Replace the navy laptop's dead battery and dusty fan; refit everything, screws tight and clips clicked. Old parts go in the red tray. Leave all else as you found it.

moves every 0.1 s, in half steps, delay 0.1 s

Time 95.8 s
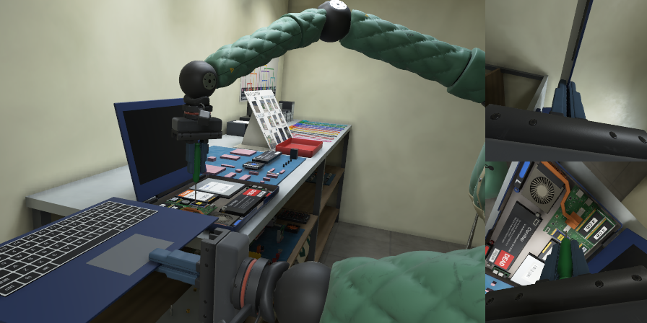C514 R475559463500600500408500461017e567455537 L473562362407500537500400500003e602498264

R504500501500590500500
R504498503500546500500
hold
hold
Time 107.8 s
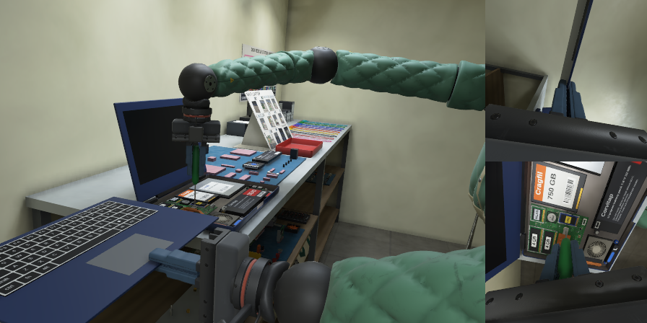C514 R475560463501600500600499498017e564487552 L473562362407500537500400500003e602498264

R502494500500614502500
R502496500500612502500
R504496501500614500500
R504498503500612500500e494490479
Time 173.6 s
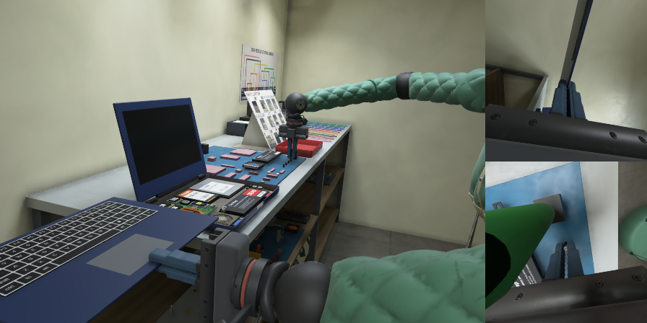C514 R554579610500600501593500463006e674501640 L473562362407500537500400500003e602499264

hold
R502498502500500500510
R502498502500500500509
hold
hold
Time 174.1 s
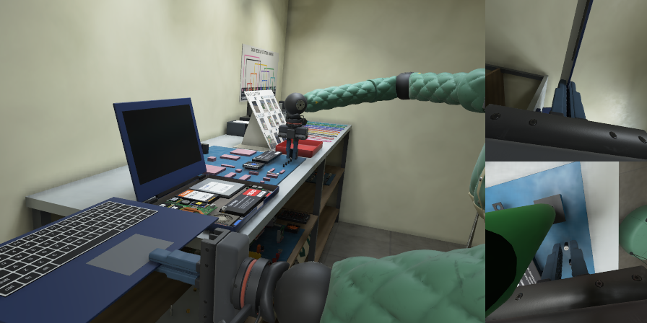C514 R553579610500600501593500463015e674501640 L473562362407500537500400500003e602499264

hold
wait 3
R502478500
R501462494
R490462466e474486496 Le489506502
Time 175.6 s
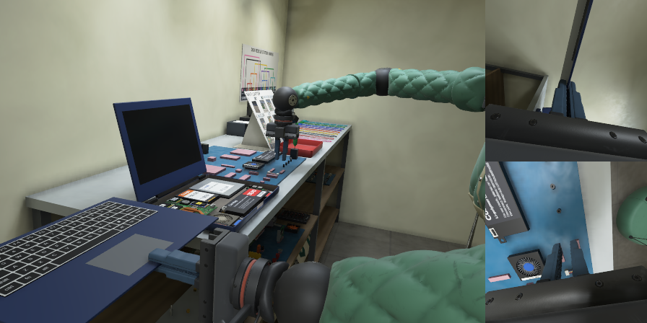C514 R537573569501600501593500463015e647498634 L473562362407500537500400500003e602499264

R454498378e391508451
R453496376e390504444
R454498380e391502438
R456500381
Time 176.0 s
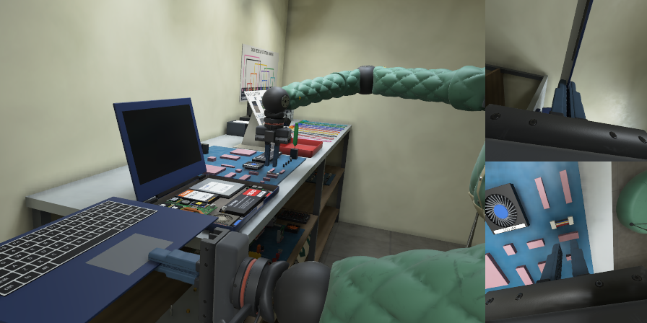C514 R527573544500600500593500463015e626497624 L473562362407500537500400500003e602498264

R453494376
R454500378
R454498378e401506418
R456498381e407504415
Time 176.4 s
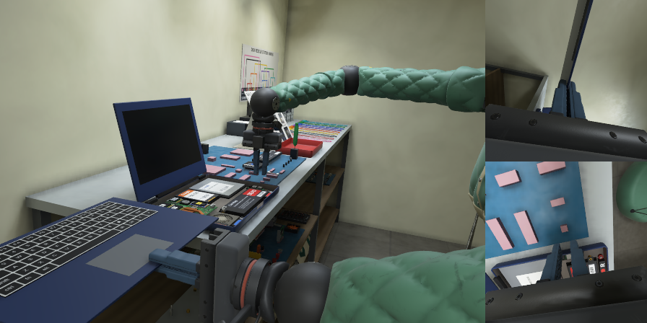C514 R516573518501600500593500463015e605498610 L473562362407500537500400500003e602499264

R454498378e407506407 Le489506504
R455498376
R452494378
R455500376
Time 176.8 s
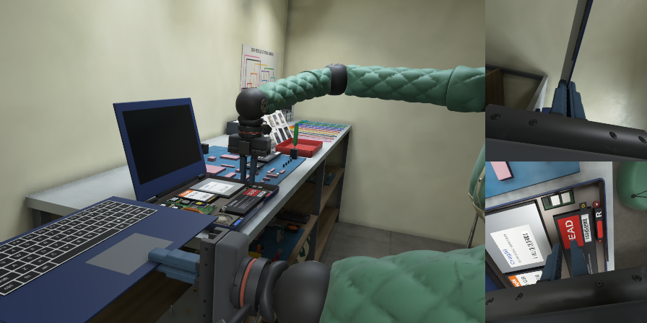C514 R506573493501600500593500463015e587498593 L473562362407500537500400500003e602498264

R454498380500502502500
R457496387
R463496400
R473496422
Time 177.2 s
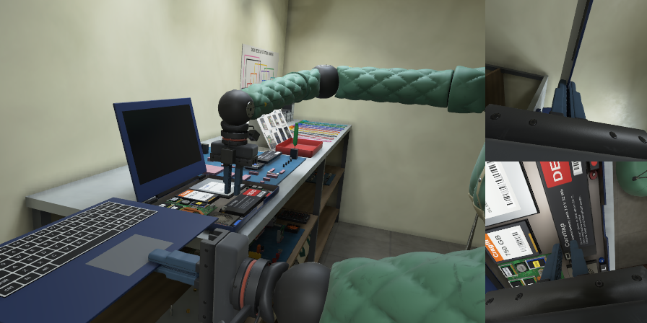C514 R496574468501600500593500462015e573500572 L473562362407500537500400500003e602498264

R483496448
R492498476
hold
hold
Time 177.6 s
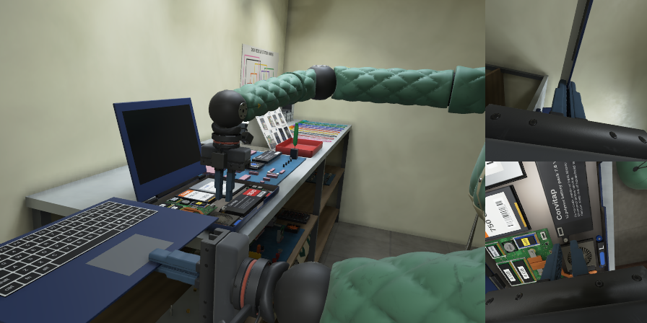C514 R493574458500600500593500462015e567501560 L473562362407500537500400500003e602498264

R502496502
R502498500
R502512500
R504526501
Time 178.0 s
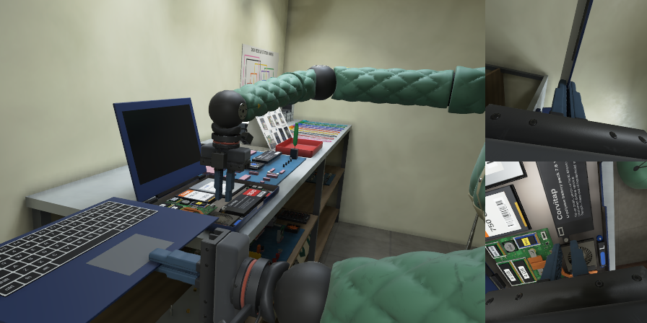C514 R493574458500600500593500462015e567501560 L473562362407500537500400500003e602498264

R504530501
R504524501
R502512500
R502504500
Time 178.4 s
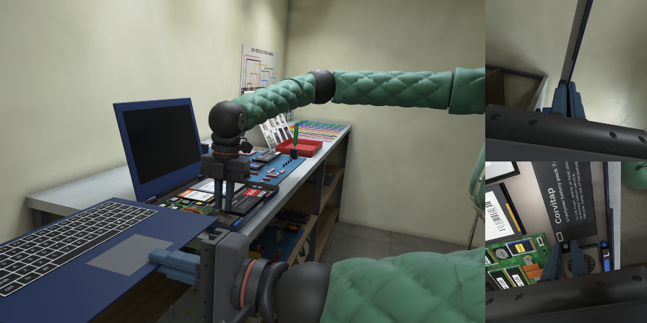C514 R493580458500600500593500462015e567504560 L473562362407500537500400500003e602498264

hold
R504496503500498500485
hold
hold
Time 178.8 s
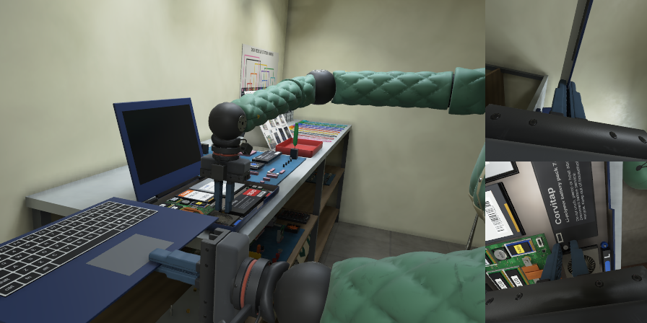C514 R493581459500600500593500463015e567505560 L473562362407500537500400500003e602498264

R502498500
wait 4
R502494500
R502492502
hold
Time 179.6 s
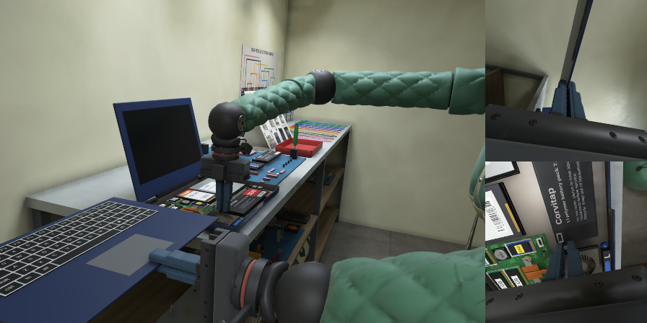C514 R493581459500600500593500463007e567505560 L473562362407500537500400500003e602498264

R502494500
hold
hold
R502476500
R505458507e498478498
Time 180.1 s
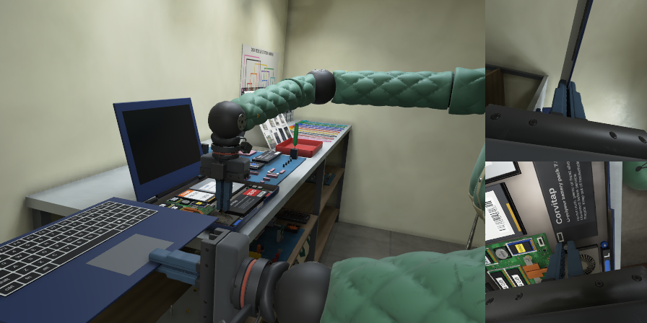C514 R493580459500600500593500463007e567504560 L473562362407500537500400500003e602498264

R516456535
R531470568
R541482601
R548492620
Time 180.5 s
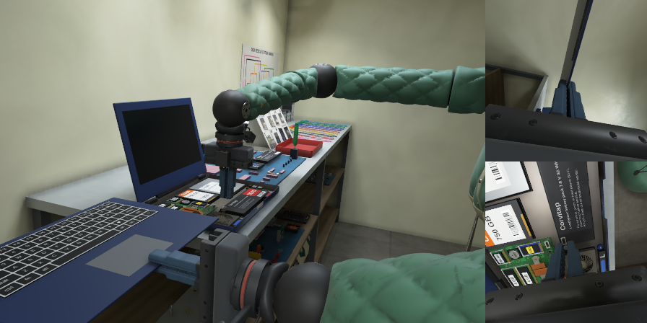C514 R495573465500600500593500463007e570499567 L473562362407500537500400500003e602499264

R551498625
R553498627
R551498625
R551498625e574498586
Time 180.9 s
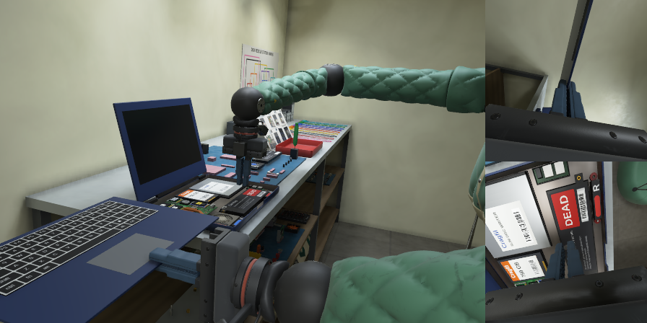C514 R505572490499600500593500463007e584498589 L473562362407500537500400500003e603499264

R551498625e579496583
R553496627e580500577
R553498627e585502574
R551494627e586496568
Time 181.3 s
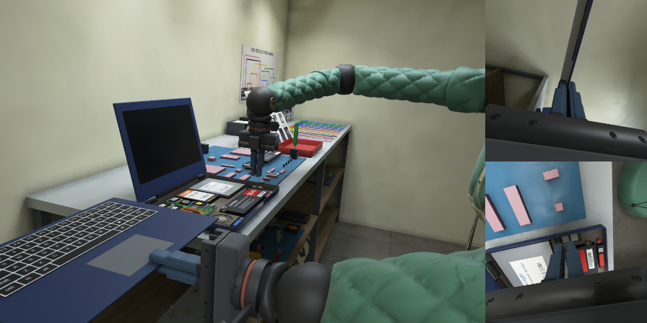C514 R516573516500600500593500463007e602498607 L473562362407500537500400500003e602499264

R553502625
R550494622
R551498627
R553498629e593502549
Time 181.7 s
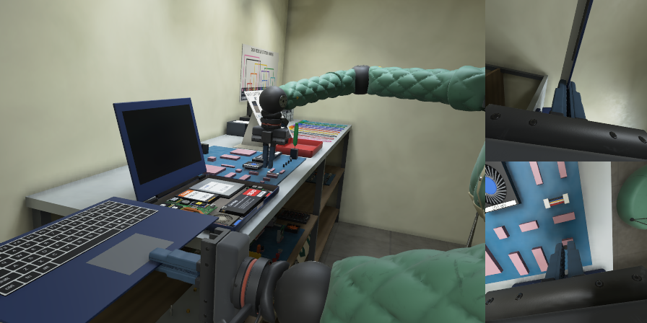C514 R526572542500600500593500463007e622497622 L473562362407500537500400500003e602498264

R551498625e590496542
R551496625
R550498618
R545498605
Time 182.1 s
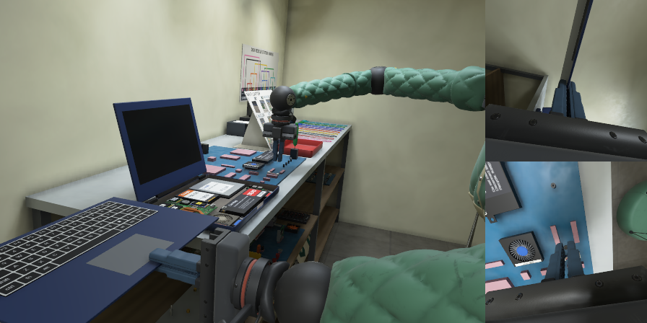C514 R536572568500600500593500463007e644497632 L473562362407500537500400500003e602498264

R533498581
R523498555
R511498528
hold
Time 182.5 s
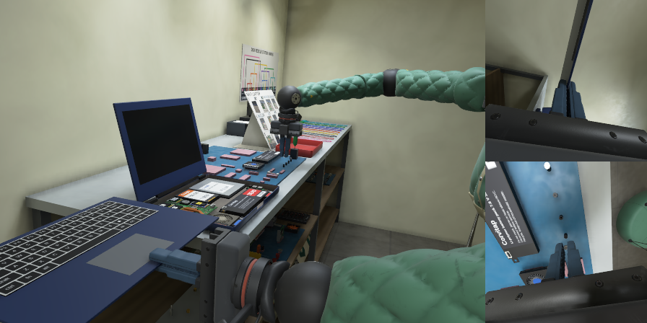C514 R543572585500600500593500463007e658498637 L473562362407500537500400500003e602498264

hold
hold
R503512496
R503524494e485506495 Le489506504
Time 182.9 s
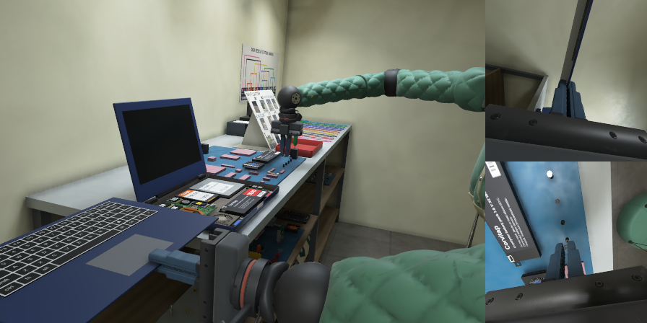C514 R544572586500600500593500463007e658498637 L473562362407500537500400500003e602498264

R503526494
R501520496
R501514496
R502512498
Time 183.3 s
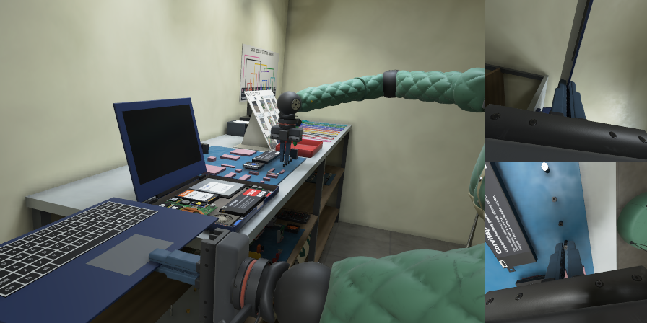C514 R543578585500600500593500463007e657499636 L473562362407500537500400500003e602498264

hold
hold
hold
R502498500500500500510
R502498500500500500508
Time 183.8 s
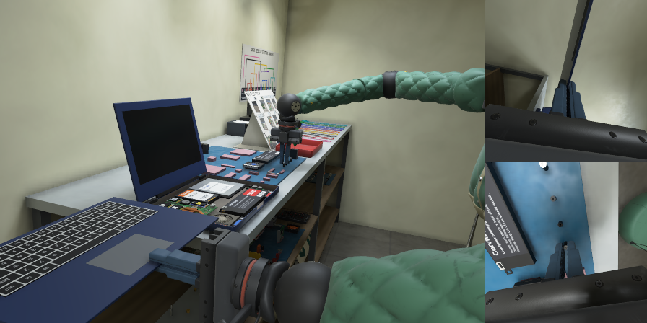C514 R544579585500600500593500463007e657500636 L473562362407500537500400500003e602498264

hold
hold
R504498503
hold
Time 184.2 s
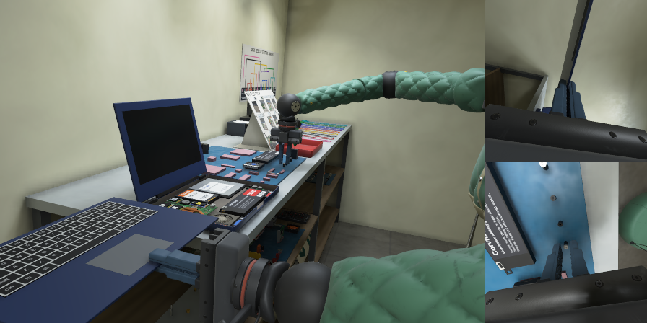C514 R543579585500600500593500463015e657500636 L473562362407500537500400500003e602498264

hold
hold
R502480500
R499464496
R486460473
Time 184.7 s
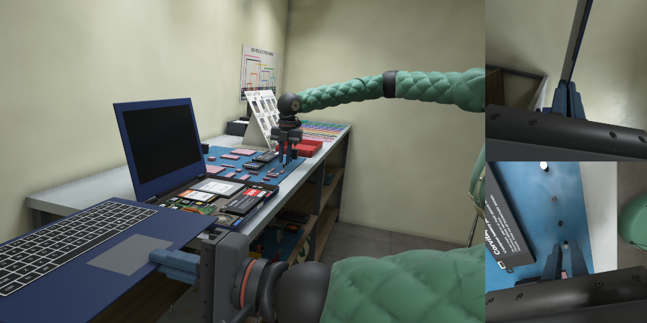C514 R543577585500600500593500463015e657500636 L473562362407500537500400500003e602498264

R473474447
R456486417e413494473
R446496401e399492464
R442498392
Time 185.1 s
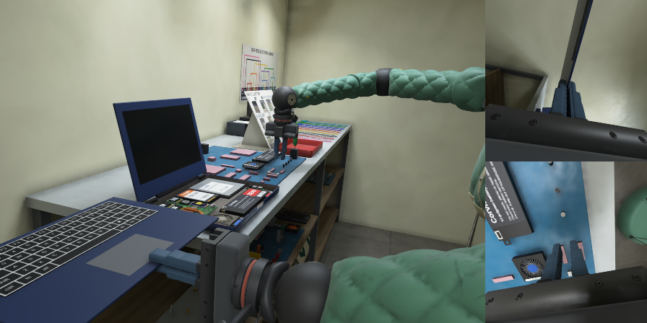C514 R536573572500600500593500463015e648498634 L473562362407500537500400500003e602498264

R442498390
R442496392
R444500393e396502443
R440498388
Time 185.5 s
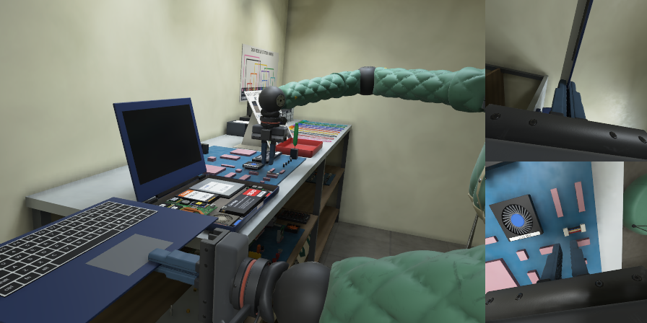C514 R524573550501600500593500463015e627498625 L473562362407500537500400500003e602499264

R440496390500500502500
R442500390
R442498392
R443498395e407506417
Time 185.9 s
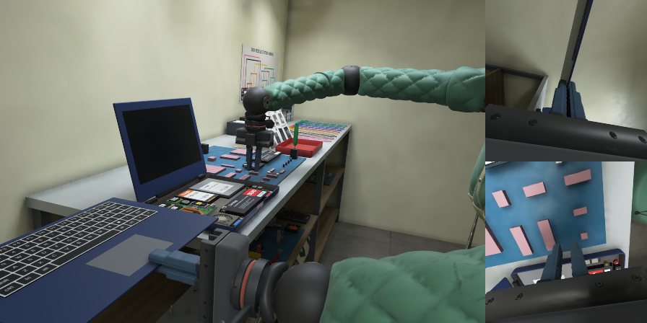C514 R510573526500600500593500463015e607498611 L473562362407500537500400500003e602498264

R444498393e412504414
R442498390e411510405
R442498392e416514402
R442496390e419512396 Le487506502
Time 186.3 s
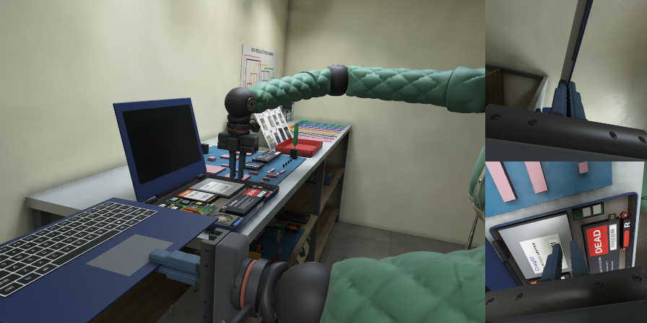C514 R498573504500600500593500463015e589499595 L473562362407500537500400500003e602499264

R442498392e425512394
R442498392
R443494395
R447496399
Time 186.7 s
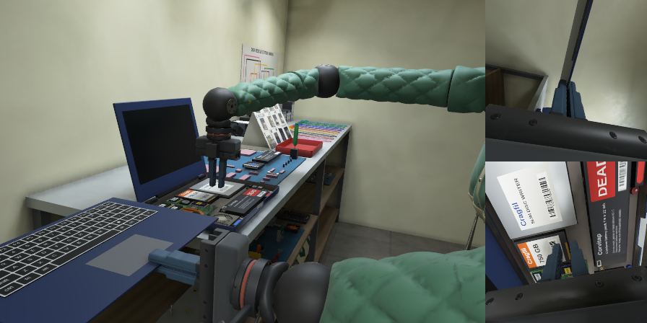C514 R485574482500600500593500463015e574500575 L473562362407500537500400500003e602499264

R453496411
R465498435
R479498458
R489498480
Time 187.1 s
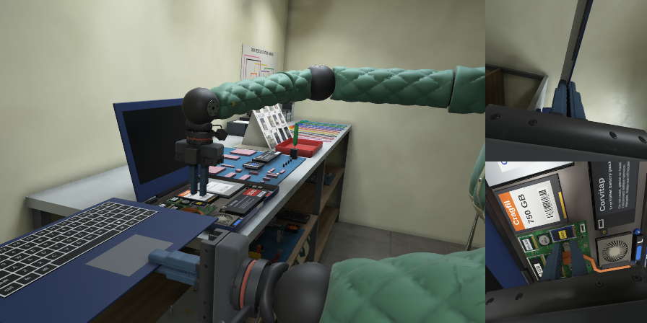C514 R476574465500600500593500463015e565501556 L473562362407500537500400500003e602498264

hold
hold
R504496503
hold
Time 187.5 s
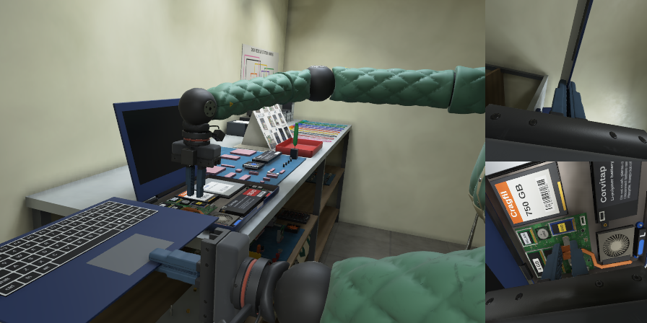C514 R475574463500600500593500463015e564502553 L473562362407500537500400500003e602498264

hold
R502496502
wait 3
R504512501
R504526501
R504532501
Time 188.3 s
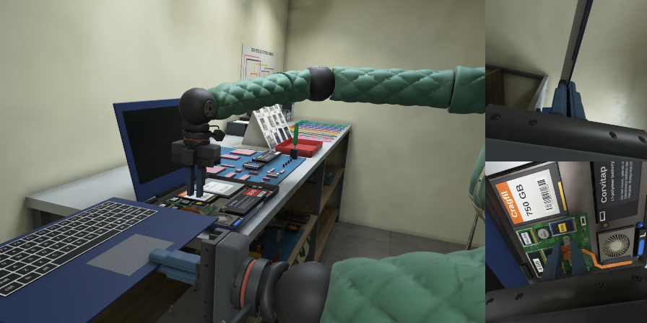C514 R475574463500600500593500463015e564502553 L473562362407500537500400500003e602498264

R502522500
R502510500
R502502500
hold
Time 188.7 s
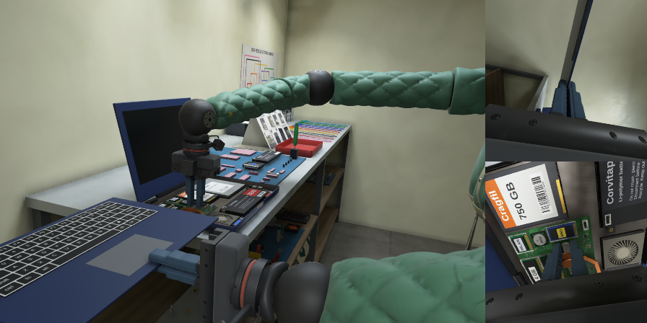C514 R475580463500600500593500463015e564505552 L473562362407500537500400500003e602498264

R504498501500500500485
hold
hold
hold
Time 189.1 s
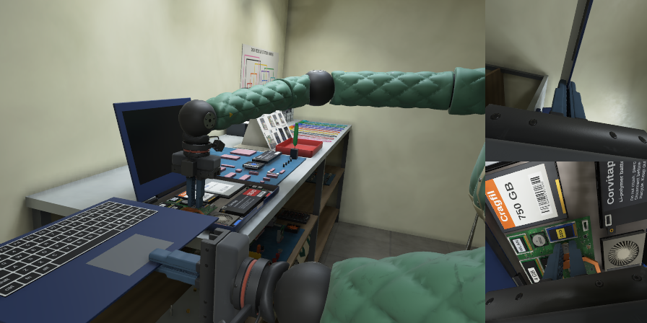C514 R475581463500600500593500463007e564505552 L473562362407500537500400500003e602498264

hold
hold
R504492501
R504490501
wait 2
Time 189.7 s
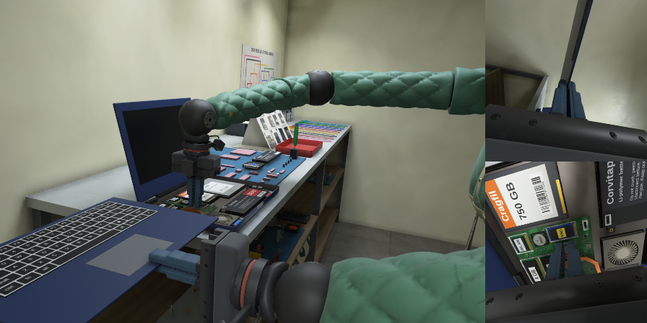C514 R475580463500600500593500463007e564505552 L473562362407500537500400500003e602498264

hold
R504476501
R505458507
R518456534
R537470565
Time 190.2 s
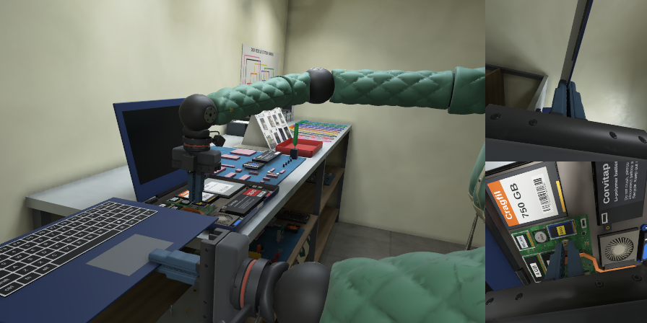C514 R475576463500600500593500463007e564503553 L473562362407500537500400500003e602498264

R554484597
R562492612
R566498621e557498601
R567498617e559496594
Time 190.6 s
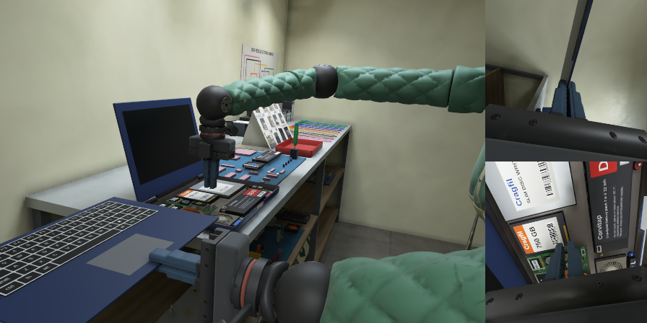C514 R484572480499600500593501463007e572500571 L473562362407500537500400500003e602498264

R567496617e565496593
R567496617
R565496619
R566500619
